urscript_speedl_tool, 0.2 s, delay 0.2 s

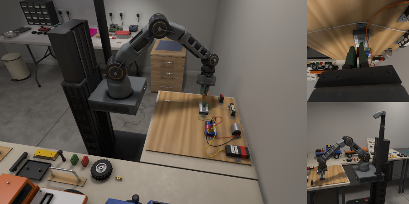R 287 621 849, -11 91 -39, 99 8 -9, 10. Base. Camera 707, 0 63 78, 100 1 0

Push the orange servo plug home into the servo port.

speedl(in_tool([0.023, 0.008, 0.044, -0.03, -0.03, 0.06]), a=5)
rq_move(255)
set_base([0.000, 0.000, 0.00])
